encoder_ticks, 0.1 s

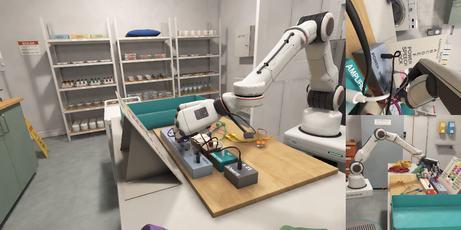R joints 2 30 92 -92 55 32, 739 -223 99, -14 -75 -65, 97 -22 4, 0, tips 21 52 177, 22 82 179, 9 64 89, -14 61 80, -31 60 72. Torso joints 390. Base. Camera 1134 312 388, -53 -80 -29, -82 57 -6
2066,2393,3091,1000,2674,2412,0,21,52,177,22,82,179,9,64,89,-14,61,80,-31,60,72,390,0,0,2048

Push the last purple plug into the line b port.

2065,2390,3103,981,2673,2438,0,23,72,170,26,61,171,9,64,89,-14,61,79,-31,60,72,390,0,0,2048
